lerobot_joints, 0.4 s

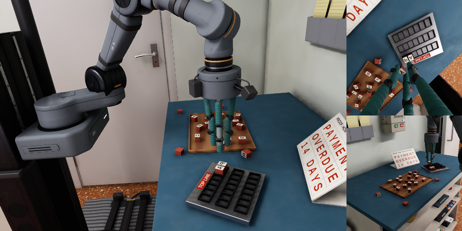R joints -25 57 31 87 -20 74 137, 538 -146 92, 0 1 -100, -19 -98 -1, 26. Torso joints 697. Base. Camera 457 -711 424, -6 92 -39, 100 2 -9
{"j1.pos": -24.7, "j2.pos": 57.4, "j3.pos": 30.5, "j4.pos": 86.9, "j5.pos": -20.0, "j6.pos": 74.2, "j7.pos": 137.0, "grip.pos": 20, "t1.pos": 697.1, "forward.pos": 0.0, "left.pos": 0.0, "turn_left.pos": 0.0}

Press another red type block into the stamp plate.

{"j1.pos": -22.4, "j2.pos": 62.3, "j3.pos": 33.9, "j4.pos": 86.3, "j5.pos": -19.0, "j6.pos": 70.3, "j7.pos": 148.5, "grip.pos": 0, "t1.pos": 697.1, "forward.pos": 0.0, "left.pos": 0.0, "turn_left.pos": 0.0}
